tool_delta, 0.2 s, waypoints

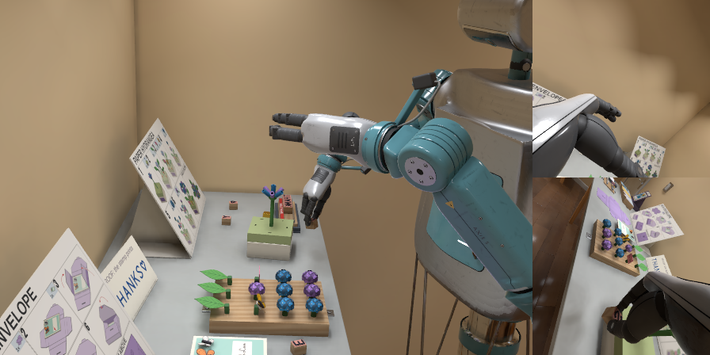R 143 598 1425, -10 98 14, -60 5 -80, 6, tips 15 32 124, 15 61 125, 6 44 63. L 85 207 861, -10 13 99, 99 -1 10, 96, tips 15 12 123, 21 -106 124, 4 -106 125. Base. Camera 705, 1 32 95, 100 -4 0

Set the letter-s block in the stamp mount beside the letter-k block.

R463462498486500475494t502514496i502486496m500501499 L500500500 B500500500
